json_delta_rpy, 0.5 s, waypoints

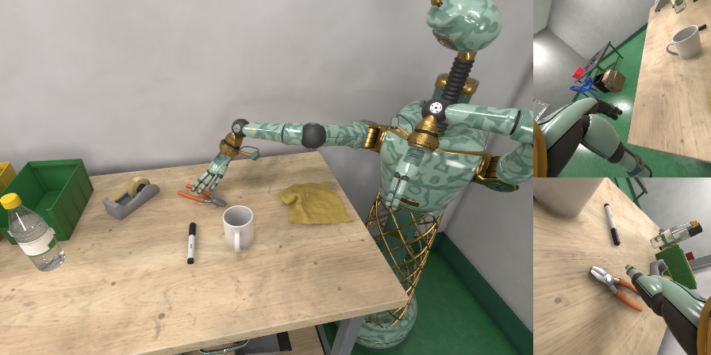R 387 -539 860, -18 -16 -97, 93 -35 -12, 24, tips 46 87 62, 22 118 84, 3 128 86. L 327 -29 1015, 0 0 -100, -100 0 0, 81, tips 13 10 103, 18 -89 104, 3 -89 105. Camera 963 15 1495, -66 -43 -62, -55 84 1

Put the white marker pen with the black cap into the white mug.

{"right": {"position": {"x": 29.4, "y": -22.3, "z": -37.3}, "rotation": {"roll": -1.3, "pitch": -0.1, "yaw": -1.5}, "thumb": {"thumb_x": 0.4, "thumb_y": -0.2, "thumb_z": 0.2}, "index": {"index_x": 0.6, "index_y": 2.0, "index_z": -2.8}, "middle": {"middle_x": 0.0, "middle_y": 0.1, "middle_z": -0.2}}, "left": {"position": {"x": -0.2, "y": 0.6, "z": 0.2}}}
